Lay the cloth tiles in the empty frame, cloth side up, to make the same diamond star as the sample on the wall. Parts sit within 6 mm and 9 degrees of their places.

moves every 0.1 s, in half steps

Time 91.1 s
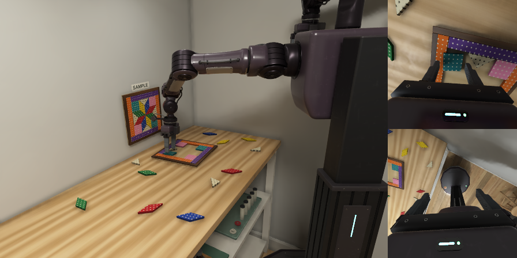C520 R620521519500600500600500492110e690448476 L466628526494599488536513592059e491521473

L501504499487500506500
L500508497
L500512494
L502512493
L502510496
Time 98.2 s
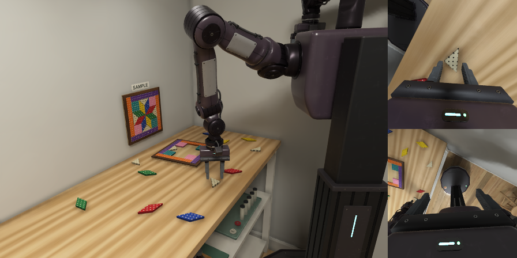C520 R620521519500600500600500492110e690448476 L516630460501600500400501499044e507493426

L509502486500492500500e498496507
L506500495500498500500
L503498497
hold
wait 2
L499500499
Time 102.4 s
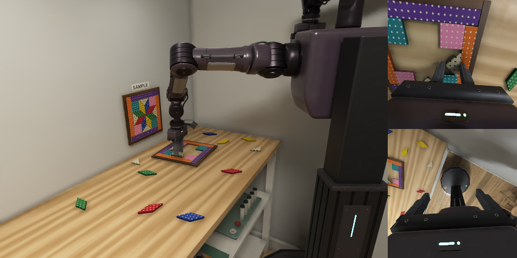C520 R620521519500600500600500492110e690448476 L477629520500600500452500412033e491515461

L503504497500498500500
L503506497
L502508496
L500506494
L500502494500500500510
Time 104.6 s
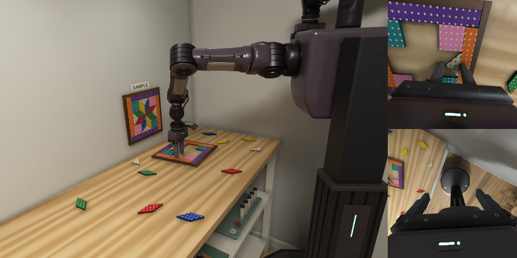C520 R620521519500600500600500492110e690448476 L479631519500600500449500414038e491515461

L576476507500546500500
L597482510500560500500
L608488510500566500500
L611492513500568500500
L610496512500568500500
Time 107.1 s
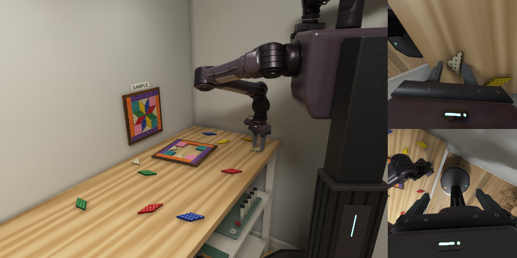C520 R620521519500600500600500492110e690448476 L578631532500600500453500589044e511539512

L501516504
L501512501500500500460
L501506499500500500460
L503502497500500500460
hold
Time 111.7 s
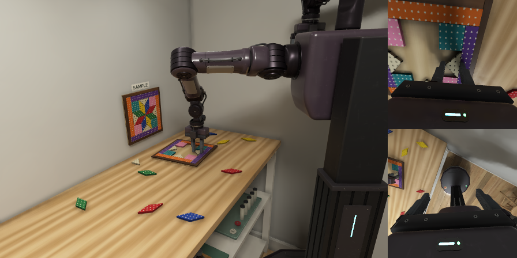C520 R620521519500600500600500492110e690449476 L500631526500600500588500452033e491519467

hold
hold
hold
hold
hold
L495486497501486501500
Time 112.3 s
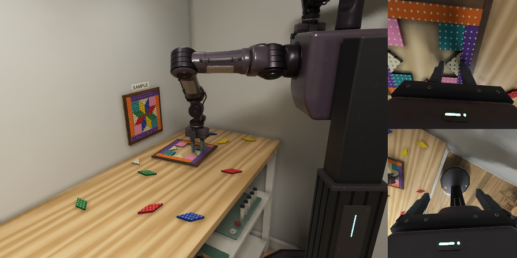C520 R620521519500600500600500492110e690449476 L500631526500600500588500452038e491519467

L483478493501472501506
L471478491500456500500
L461482489501440499500
L458486489500434500500
L458490489500434500500
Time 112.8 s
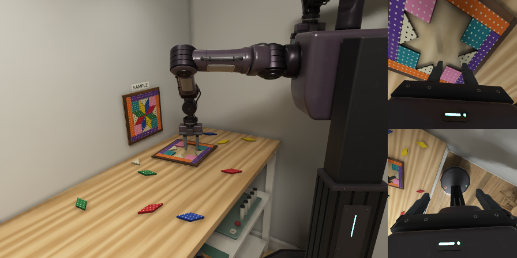C520 R620521519500600500600500492110e690449476 L492627524500600500600500496044e491517462

L457494488500434500500e499504490
L457498488500434500500e499504493
L458498489501434501500e499506496
L457498488500434503500
L458498489500434500500
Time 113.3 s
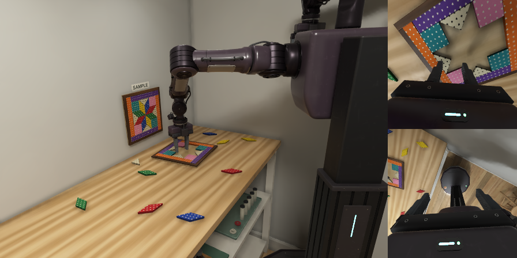C520 R620521519500600500600500492110e690448476 L479626522500600500583500556044e491517460

L460498488500434500500
L458498486500434500500
L457498488500434500500
L457498488499434501500
L458498489499434501500
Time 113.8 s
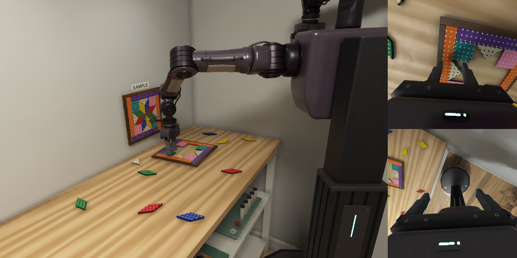C520 R620521519500600500600500492110e690448476 L467626519500600500534500594044e491517460

L458498489501434501500
L458498489501434501500
L457496488500434500500
L458496489500434500500
L458498489500434500500
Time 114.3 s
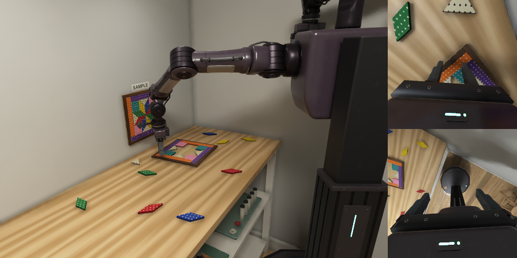C520 R620521519500600500600500492110e690448476 L455626516500600500471500596044e491518463

L458498489499434501500
L460498488500434503500
L460498488501434501500
L457496488500434500500
L457496488500434500500
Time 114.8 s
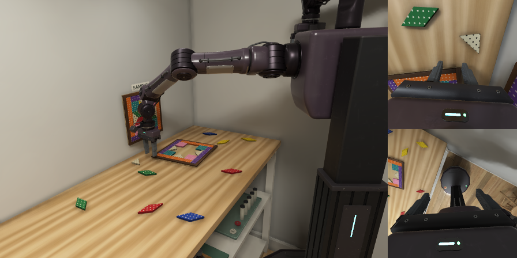C520 R620521519500600500600500492110e690448476 L443626513500600500420501560044e491520468

L458498489500434500500
L458498489501436501500
L458502489500434503500
L460508488499436501500
L465510491500444500500e514532552
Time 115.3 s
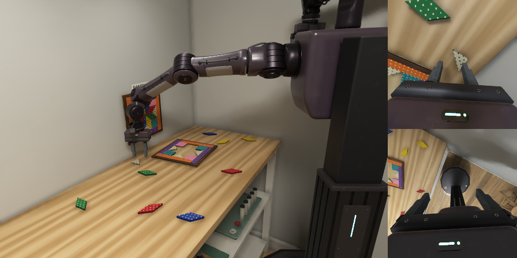C520 R620521519500600500600500492110e690448476 L431628511500600500400500502044e492525479

L471510491500452500500
L479506495501466501500
L491506492501478501500
L497500494
L502498496
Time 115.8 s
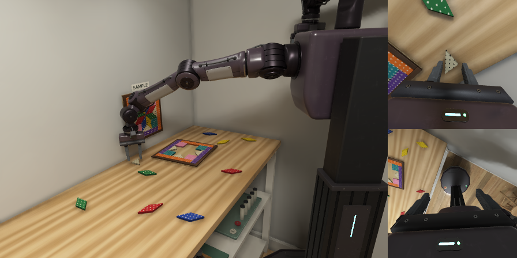C520 R620521519500600500600500492110e690448476 L425630510501600500404501473044e494531485

L504498499500500500500
hold
hold
hold
hold
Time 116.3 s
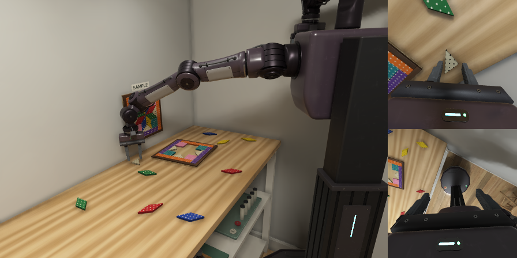C520 R620521519500600500600500492110e690448476 L425630510501600500404501473044e495531485

L503494495
L506494495
hold
hold
hold
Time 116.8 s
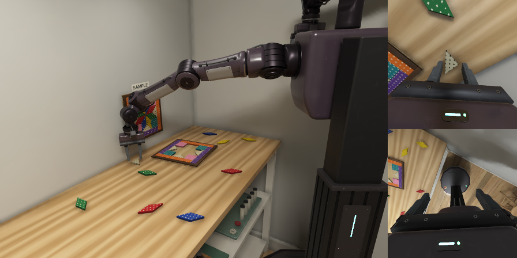C520 R620521519500600500600500492110e690448476 L425630509501600500404501474044e494531485

L504506502
L505514503
L505516503
L503512500
L503506497
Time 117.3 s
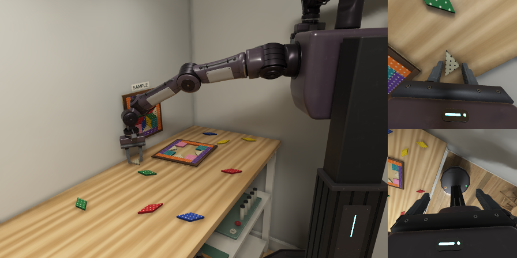C520 R620521519500600500600500492110e690448476 L426634511501600500404501473044e495534486

hold
L504496496
L504496496500500500460
L504496496500500500460
L504496499500500500460
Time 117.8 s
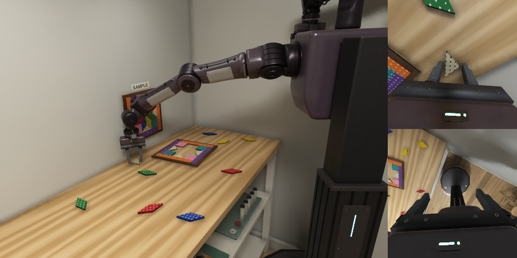C520 R620521519500600500600500492110e690448476 L426634510501600500404501473039e495534486

hold
L503496497500500500466
hold
L506494497
L508482500501498501500
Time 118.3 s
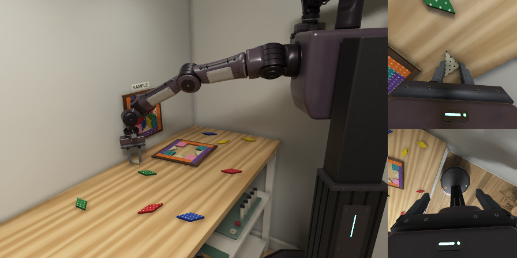C520 R620521519500600500600500492110e690448476 L426634511501600500404501473033e496534487

L513470502501496501500
L531468510500490500500
L554474524500482500500
L576480537499476499500
L590484546499472499500
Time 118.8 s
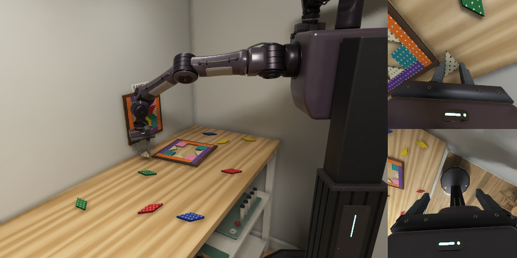C520 R620521519500600500600500492110e690448476 L438627518500600500409500459033e492524477

L596490551500470500500
L596496554500468500500
L595498552500468500500
L595498552501468499500
L595498552501468499500
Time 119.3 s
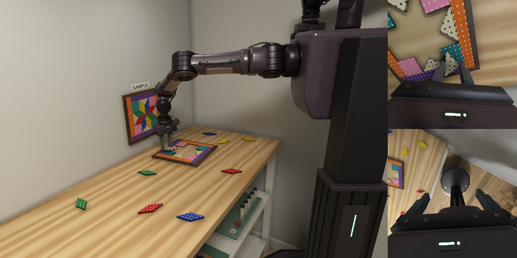C520 R620521519500600500600500492110e690448476 L464626533500600500425500433033e491521472

L594498551500468500500
L595500549500468500500
L592502549501468499500
L583508544501472499500
L569510538500476500500
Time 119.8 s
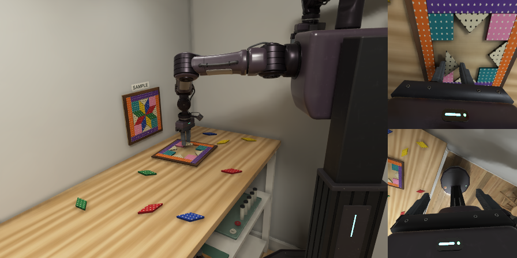C520 R620521519500600500600500492110e690448476 L487628546500600500447500415033e492523479

L548508524500482500500e507504534
L530506513500490500500
L514502506501496499500
hold
hold
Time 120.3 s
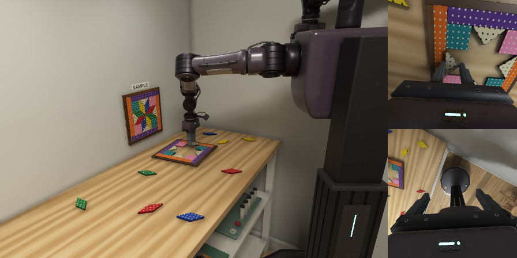C520 R620521519500600500600500492110e690448476 L493629549501600500453501412033e494524484

hold
hold
hold
L500498500
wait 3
L504500496
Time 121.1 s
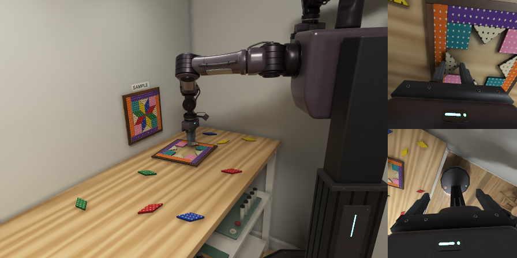C520 R620521519500600500600500492110e690448476 L493629550501600500453501412033e494524484

L504502496
L502506496
L503508497
L503506500
L504502502500498500510
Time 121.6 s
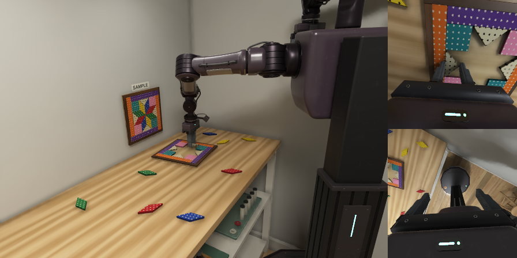C520 R620521519500600500600500492110e690448476 L493631549501600500453501412033e494524485

L504498502500498500506
hold
hold
L503498497
hold
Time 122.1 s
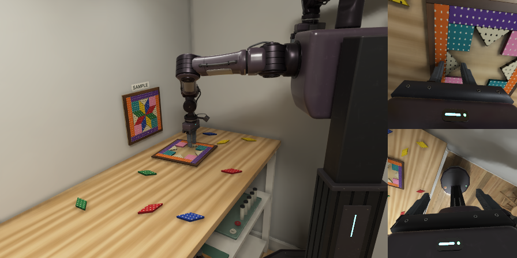C520 R620521519500600500600500492110e690448476 L494631550501600500454500411039e494525485

hold
hold
L512488516500504503500
L523478538500506503506
L540476566500508500500
L552480585500508500500e535508584
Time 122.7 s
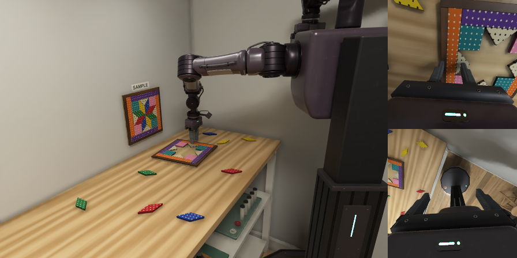C520 R620521519500600500600500492110e690448476 L498628558500600500450500413040e496526492

L560486594500510500500e547508595
L558492595501512501500e556510592
L557500591501512501500
L556506590500510500500
R502498496 L551510581500508500500
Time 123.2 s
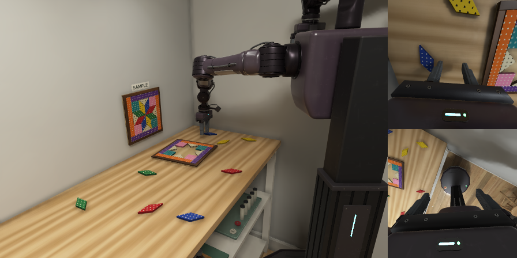C520 R620521519500600500600500492110e690448476 L513628584500600500442500419045e512529516

L542512567501508501500
L529508547501506501500
L518504527
L508500509
hold
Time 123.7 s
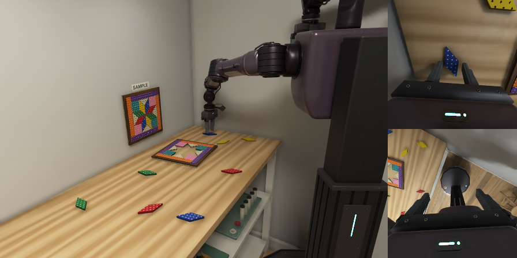C520 R620521519500600500600500492110e690448476 L520630596500600500438499421045e528533528

hold
hold
hold
hold
L503498495500502500500
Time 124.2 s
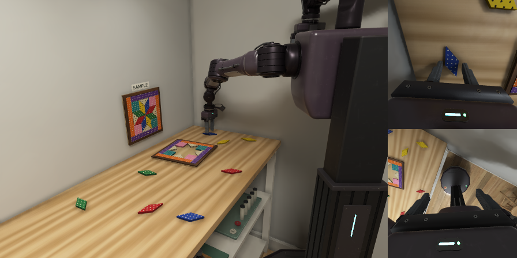C520 R620521519500600500600500492110e690448476 L520630596500600500438500421045e528533528

hold
hold
L503496495
hold
hold
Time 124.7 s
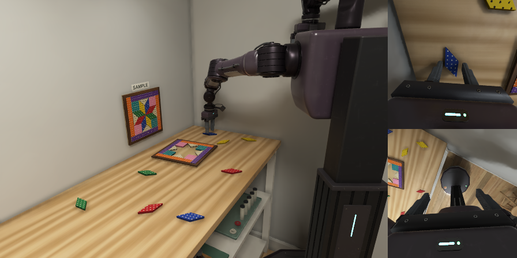C520 R620521519500600500600500492110e690448476 L521630596500600500438500422045e527533527

L503506497
L503514497
L504516496
L503512497
hold
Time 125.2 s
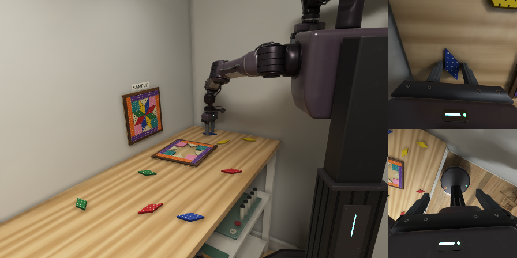C520 R620521519500600500600500492110e690448476 L521634596500600500438499422045e530535528

hold
hold
L503496495500500500460
L503498495500500500460
L503498497501500501460
L503498497501500501460
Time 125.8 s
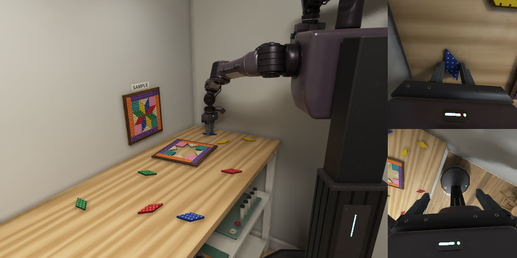C520 R620521519500600500600500492110e690448476 L521634597499600500438499422034e530535528

hold
hold
L502488493
L499476490
L487468479500504500500
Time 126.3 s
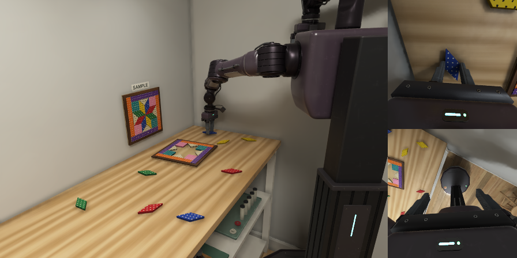C520 R620521519500600500600500492110e690448476 L520631596499600500437500422034e528534527

L473470457499512499500
L455476438500518500500e429472451
L442482420500524500500e423472435
L435488413500528500500e428480428
L434494411499528499500e440484427
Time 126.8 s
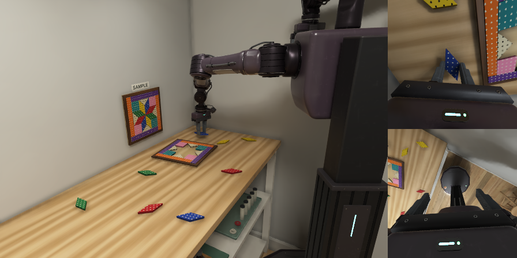C520 R620521519500600500600500492110e690448476 L506627577499600500423500437034e508526511

L434496411499528499500
L434498411500528500500
L434500411500528500500
L433500413500528500500
L437504417500526500500
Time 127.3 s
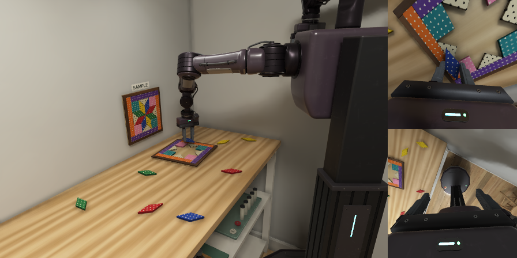C520 R620521519500600500600500492110e690448476 L487627553500600500409500459034e495523489

L446508428500522500500
L459508445499516501500
L474506462499510501500
L487504479500506500500
hold
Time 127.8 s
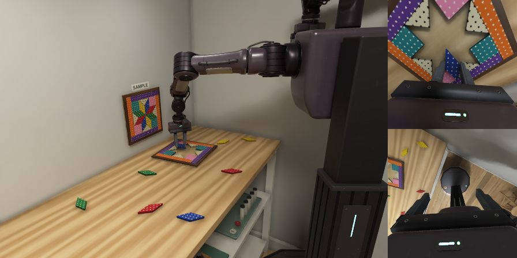C520 R620521519500600500600500492110e690448476 L478629543500600500404500470034e492522479

L500498497
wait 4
L500498500
hold
hold
hold
L503498497
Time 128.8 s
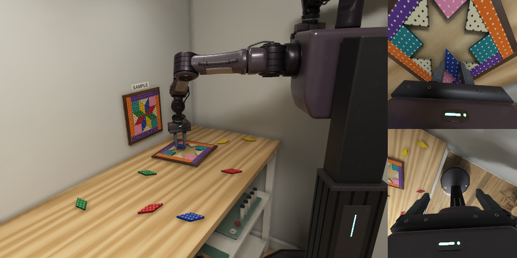C520 R620521519500600500600500492110e690448476 L478629543500600500405500470034e492522480

L504502499
L503506497
L501508499
L499506501
L497502503501500501510
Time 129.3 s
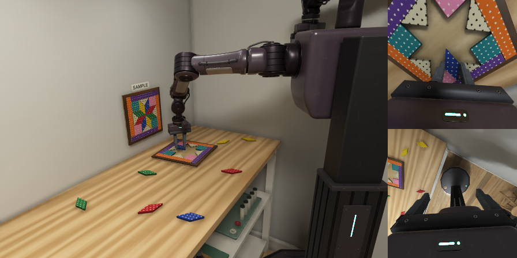C520 R620521519500600500600500492110e690448476 L478631543500600500405500470034e493523481

L499498501501500501505
hold
L500498500500500500500
hold
hold
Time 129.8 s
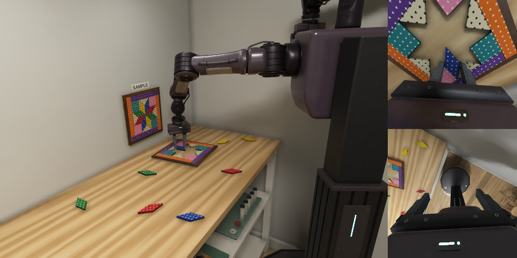C520 R620521519500600500600500492110e690448476 L477632544500600500405500470039e493523481

hold
hold
L520486504500510500500
L545476511500520500506
L571476520500530500500
L592482525500540500500
